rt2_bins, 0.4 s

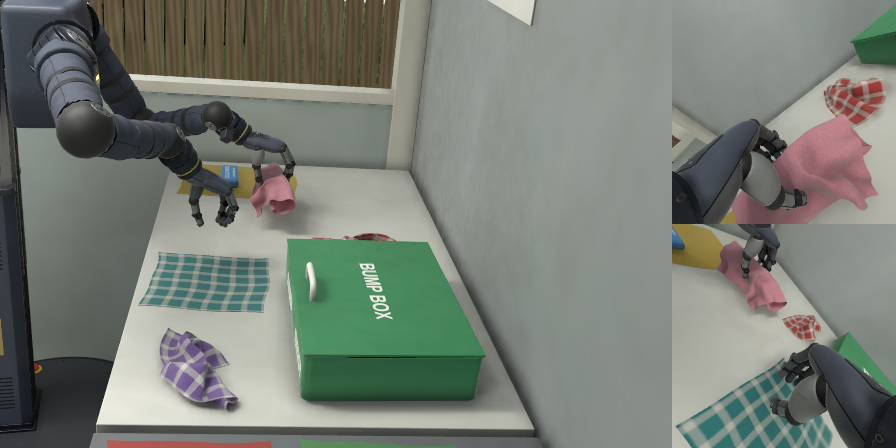R 365 -249 108, 0 0 -100, 96 28 0, 29, tips 15 25 124, 21 69 126, 4 69 125, -13 69 121, -27 71 109. L 564 3 107, 31 -4 -95, -94 13 -32, 48, tips 18 0 124, 20 -64 126, 4 -62 126, -13 -60 123, -27 -75 109. Base. Camera 187 -1924 832, 25 89 -39, 97 -23 8

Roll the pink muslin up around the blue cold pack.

0 128 128 128 128 128 128 178 128 128 128 128 128 128 128 128 128 128 128 128 128 128 128 172 133 130 123 87 126 168 128 128 128 128 128 128 128 128 128 128 128 128 127 129 128 128 128 128
